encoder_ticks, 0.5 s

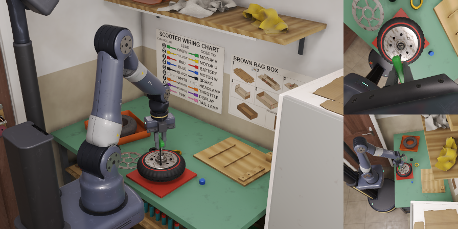R joints -13 22 111 0 47 -51, 390 74 183, 1 0 -100, 90 -44 1, 15. Torso joints 552. Base. Camera -595 -1011 1060, 62 64 -45, 72 -70 -1
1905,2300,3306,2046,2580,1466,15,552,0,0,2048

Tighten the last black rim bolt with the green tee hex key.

1898,2302,3306,2050,2579,2233,0,552,0,0,2048
